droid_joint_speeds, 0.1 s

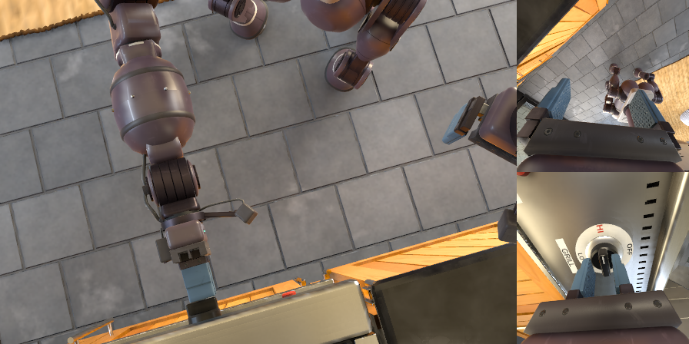R joints 75 12 -34 68 21 -3 95, 844 151 772, 70 71 1, -2 1 100, 29. L joints -4 100 58 130 108 -98 48, 513 376 1004, 0 0 -100, 0 -100 0, 94. Torso joints 83. Camera 752 186 1605, -13 -6 -99, -49 87 1

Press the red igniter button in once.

[-0.37, -0.25, 0.17, 0.34, -0.26, -0.18, -0.20, 1.00, 0.00, -0.02, 0.00, 0.00, 0.00, -0.01, -0.01, 0.00, 0.000]
